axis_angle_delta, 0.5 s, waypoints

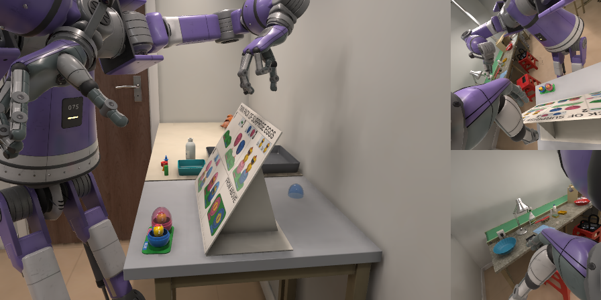R 427 -242 329, 74 -9 -67, -13 -99 0, 96, tips 15 -12 123, 21 106 124, 4 106 125, -13 107 122. L 399 265 336, 17 -3 -98, 38 93 4, 60, tips 15 -10 125, 24 -84 126, 7 -84 126, -10 -40 66. Base. Camera 779 -461 408, -53 80 -27, 83 55 1

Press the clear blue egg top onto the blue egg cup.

right position: 0.0 0.0 0.0
left position: 2.5 12.5 0.0; rotation: 0.57 0.21 0.79 11.9; gripper: 6.0; thumb: 0.0 0.0 0.0; index: 0.0 0.0 0.0; middle: 0.0 0.0 0.0; ring: 0.0 0.0 0.0
base: -0.1 0.0 0.0
